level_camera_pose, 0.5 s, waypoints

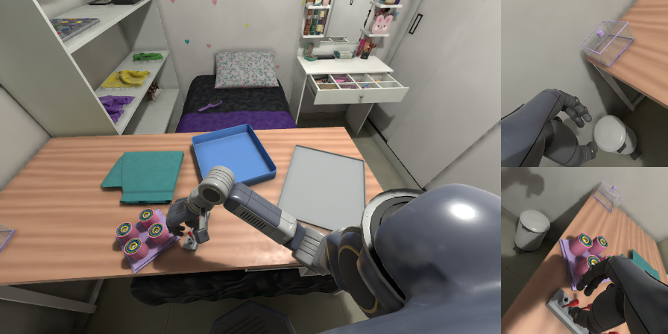R -186 563 243, 0 100 0, -100 0 -2, 24, tips 15 27 124, 24 66 125, 6 66 125, -10 40 66, -21 39 60. L -580 498 -19, 0 100 0, 98 0 -19, 29, tips 14 -25 124, 24 -69 125, 6 -69 125, -10 -40 66, -21 -39 60. Base. Head -26 49. Camera 664, 0 75 66, 100 0 0
R453641311500600500400500498024t500500500i500500500m500500500r500500500l500500500 L355625245500600500598500481029t500500500i500500500m500500500r500500500l500500500 B500500500 E500500

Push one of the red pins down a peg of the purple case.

R453642312501600500400501498023t500501500r500500499
